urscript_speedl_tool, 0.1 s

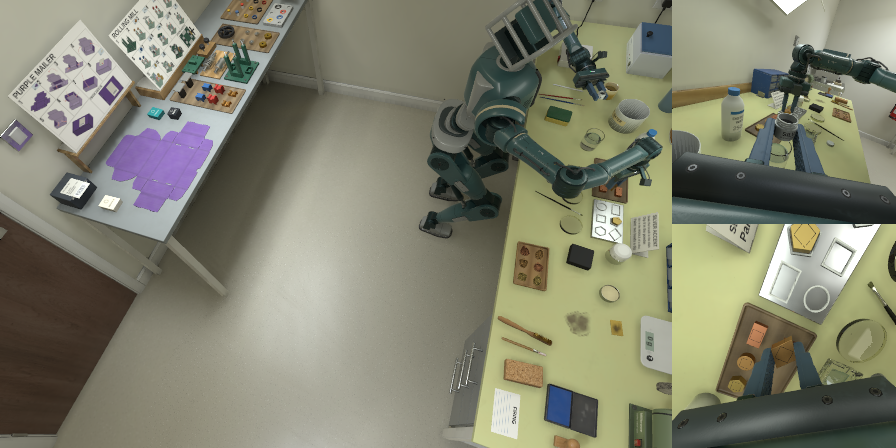R 936 1318 823, 1 100 -1, -95 0 -32, 27. L 934 1209 1160, 12 6 -99, -99 0 -12, 24. Base. Camera 2184, -7 88 47, 100 8 0

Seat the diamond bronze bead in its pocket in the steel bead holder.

speedl(in_tool([0.210, 0.106, -0.008, 0.00, 0.00, 0.00]), a=5) # right
rq_move(204) # right
speedl(in_tool([0.000, 0.000, 0.000, 0.00, 0.00, 0.00]), a=5) # left
rq_move(255) # left
set_base([0.000, 0.000, 0.00])
